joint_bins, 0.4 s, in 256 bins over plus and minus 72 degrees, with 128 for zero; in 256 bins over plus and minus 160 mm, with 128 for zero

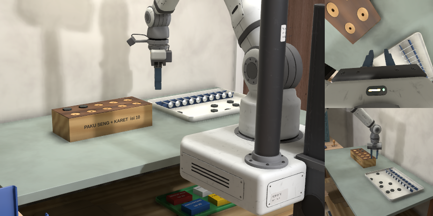R joints 6 36 98 0 47 -64, 616 -62 116, 0 0 -100, 84 -55 -1, 31. Torso joints 574. Base. Camera -813 948 506, 78 -56 -26, -58 -81 0

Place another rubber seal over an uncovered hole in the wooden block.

140 136 127 128 122 97 72 128 128 128 128
